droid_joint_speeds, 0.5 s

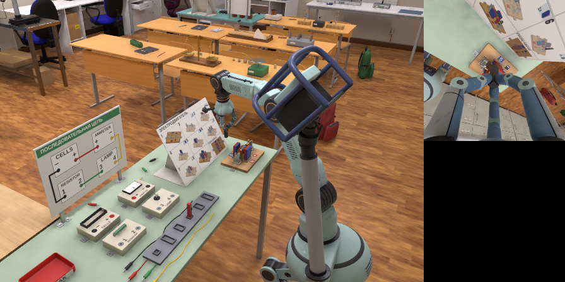R joints 23 15 70 -5 82 57, 471 -226 220, -3 -17 -99, 20 -97 16, 10, tips 0 -14 145, 9 6 144, -13 7 145. Torso joints 120. Base. Camera -204 1185 1054, 40 -76 -51, -88 -47 1

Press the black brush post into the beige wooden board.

[0.48, 0.27, -0.09, 0.29, -0.18, -0.51, 1.00, -0.002, 0.000, 0.000, 0.003, -0.002, 0.002, 0.001, -0.001, -0.002, 0.000, 0.000, 0.000, 0.000]
